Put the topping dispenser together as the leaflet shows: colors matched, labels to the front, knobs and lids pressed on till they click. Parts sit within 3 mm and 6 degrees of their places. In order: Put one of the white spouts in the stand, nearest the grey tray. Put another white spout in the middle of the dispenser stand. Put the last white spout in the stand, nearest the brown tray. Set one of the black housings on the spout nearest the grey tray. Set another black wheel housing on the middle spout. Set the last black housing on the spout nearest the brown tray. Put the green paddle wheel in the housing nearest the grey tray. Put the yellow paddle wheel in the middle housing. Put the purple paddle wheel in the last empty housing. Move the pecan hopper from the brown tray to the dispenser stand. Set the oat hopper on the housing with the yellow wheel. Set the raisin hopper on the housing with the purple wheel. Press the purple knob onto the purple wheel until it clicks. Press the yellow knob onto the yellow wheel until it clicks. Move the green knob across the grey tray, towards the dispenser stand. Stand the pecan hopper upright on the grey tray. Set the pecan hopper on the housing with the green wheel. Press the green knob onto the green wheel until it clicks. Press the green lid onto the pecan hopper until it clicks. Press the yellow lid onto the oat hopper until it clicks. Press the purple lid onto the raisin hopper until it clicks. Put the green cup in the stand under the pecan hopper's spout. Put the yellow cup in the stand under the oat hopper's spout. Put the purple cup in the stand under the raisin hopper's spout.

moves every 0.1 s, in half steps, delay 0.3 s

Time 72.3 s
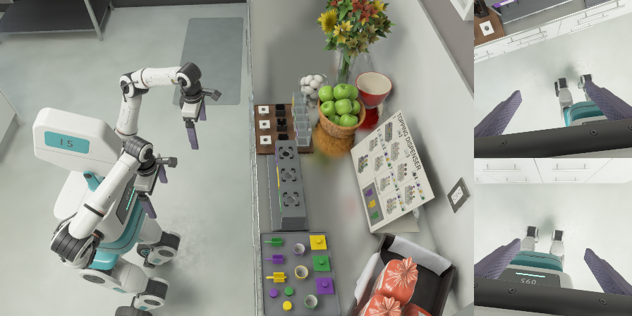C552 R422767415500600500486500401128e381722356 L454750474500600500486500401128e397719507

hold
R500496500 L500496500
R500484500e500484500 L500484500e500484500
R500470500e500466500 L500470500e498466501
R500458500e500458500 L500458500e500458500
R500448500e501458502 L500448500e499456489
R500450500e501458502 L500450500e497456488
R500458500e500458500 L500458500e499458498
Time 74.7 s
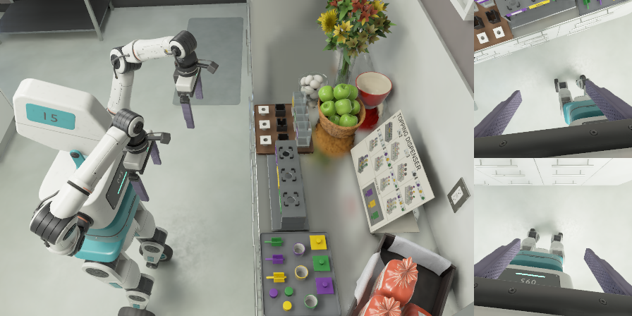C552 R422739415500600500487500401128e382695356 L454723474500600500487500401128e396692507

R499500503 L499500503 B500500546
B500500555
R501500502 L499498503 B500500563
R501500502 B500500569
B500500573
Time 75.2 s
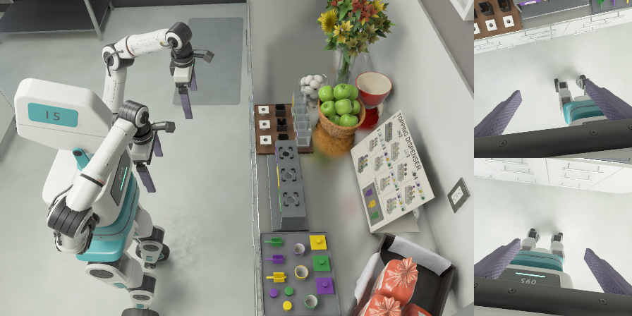C552 R424739426500600500501500400128e393695362 L447723489500600500502500400128e386692513

B500500576
B500500577
B500500576
B500500573
B500500569
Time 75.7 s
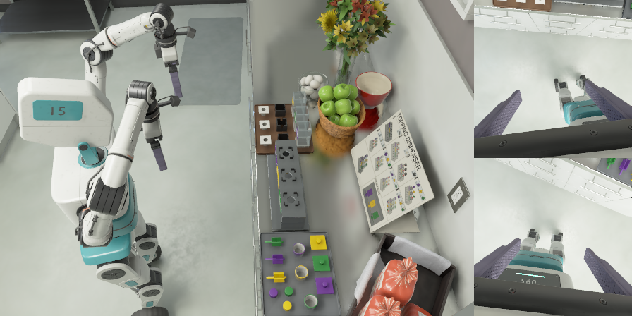C552 R425739448500600500529500404128e413695377 L429723515500600500529500404128e363692521

B500500563
B500500555
B500500546
B500500536
L502500499 B500500525
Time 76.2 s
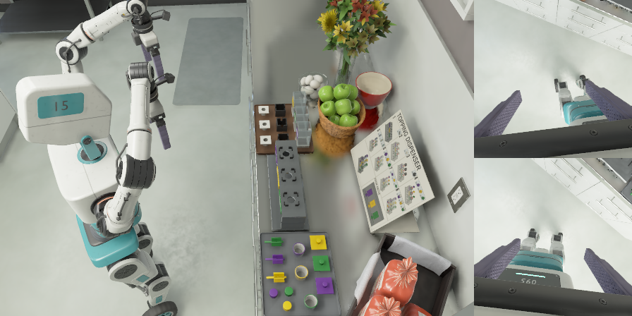C552 R420739467500600500553500415128e427695395 L407723532500600500553500415128e342692522

B500500514
R501500497 B503500504
L502500499 B513500500
B527500499
B541500500
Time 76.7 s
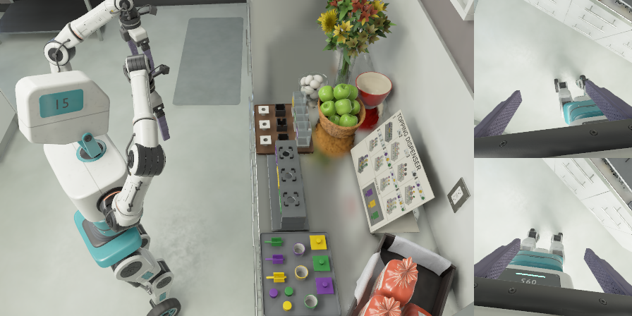C552 R418739473500600500560500420128e431695402 L400723537500600500560500420128e336692521

L507504506 B551500500
B557500500
B558500500
B554500500
B545500500
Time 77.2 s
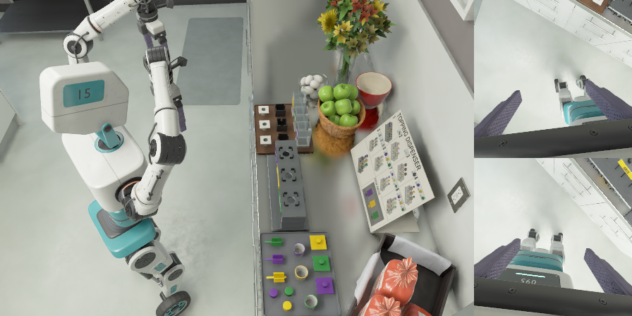C552 R436739486500600500559500420128e449695415 L418723551500600500559500420128e354692534

B533500500
B519500500
B506500498
B499500490
B498500478
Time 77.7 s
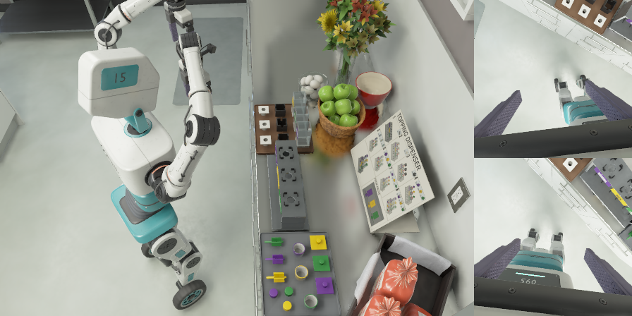C552 R455739500499600500559500420128e467695429 L437723564500600500559500420128e373692548

B500500464
R504500500 L504502500 B501500452
R504500498 B501500442
L501500497 B500500435
B500500430
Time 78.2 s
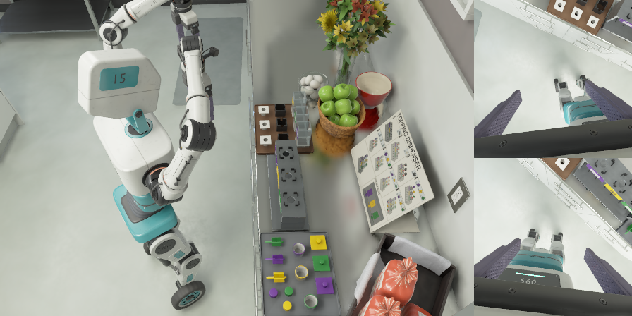C552 R457739492500600500551500414128e462695420 L446723558500600500551500414128e381692548

B500500427
B500500427
B500500429
B500500434
B500500441
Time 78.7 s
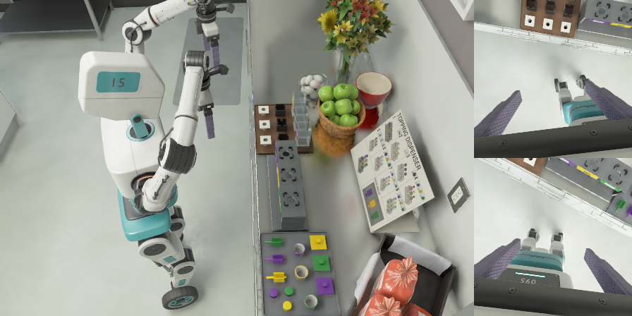C552 R461739472500600500526500403128e447695401 L469723538500600500526500403128e403692546

B500500450
B500500461
B500500473
B500500486
R501500502 L499500503
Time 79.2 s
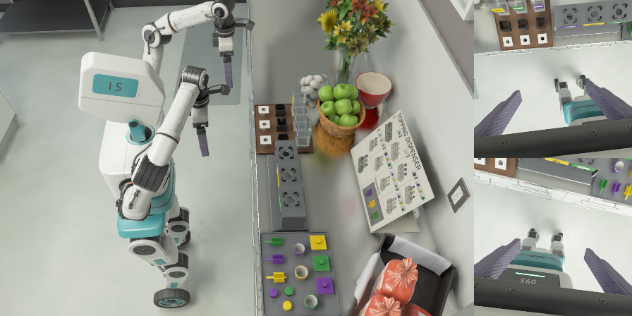C552 R461739455500600500505500400128e432695390 L482723519500600500505500400128e420692541

hold
hold
R500500500
hold
hold
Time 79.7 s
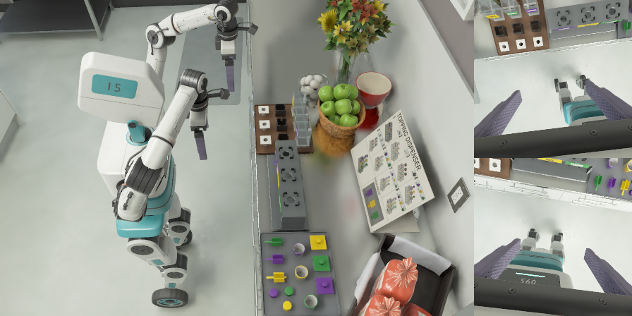C552 R461739454500600500503500400128e431695389 L483723517500600500503500400128e421692540

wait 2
L503504496498498501500
L509512491494496501500
L514520487492494502500
L518526483488492503500e519510518
L521532475485490505500e524516524
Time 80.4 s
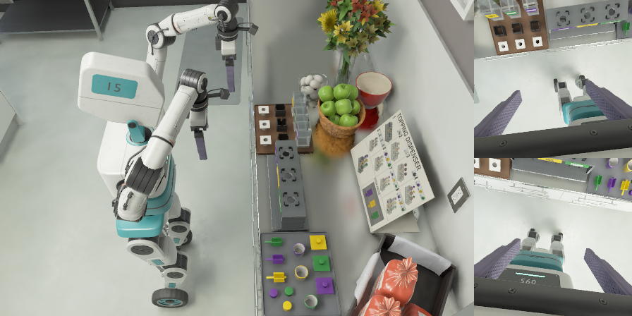C552 R461739454500600500503500400128e431695389 L484724516500600498504498400128e422692541

L525538468482486504500e528518527
L526542461478482506500e530522530
L525544455474478510500e533526533
L525546449471476513500e535530537
L523546445468472517500e535536543
